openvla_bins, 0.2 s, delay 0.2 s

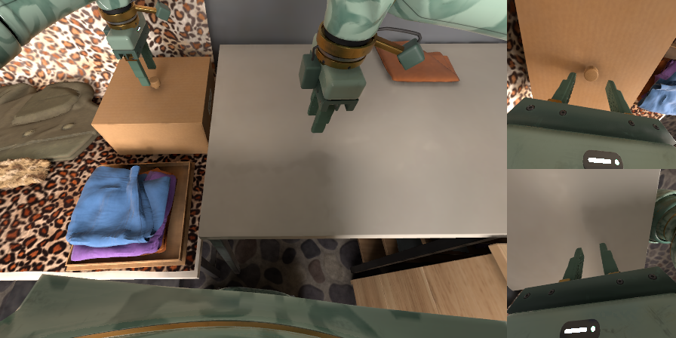R 112 -92 402, -1 49 87, 3 87 -49, 31. L -271 -247 576, 0 50 87, 0 87 -50, 56. Base. Head 5 60. Camera 558, 0 -50 -87

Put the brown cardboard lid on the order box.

128 128 128 128 128 128 71 129 130 132 128 128 128 130 128 128 128 128 128
